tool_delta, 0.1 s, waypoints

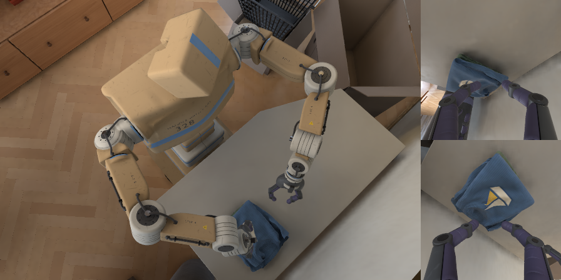R 128 1051 -59, 32 95 1, 1 -1 100, 41, tips 0 -30 146, 0 27 146. L 248 1062 74, -9 89 -45, 98 1 -17, 37, tips 0 28 145, 0 -26 146. Base. Camera 1941, -1 96 28, 100 2 0

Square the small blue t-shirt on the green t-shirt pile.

R475504523497492491495t500503500i500495499 L496517519501494504496t500498500i500504499 B500499500
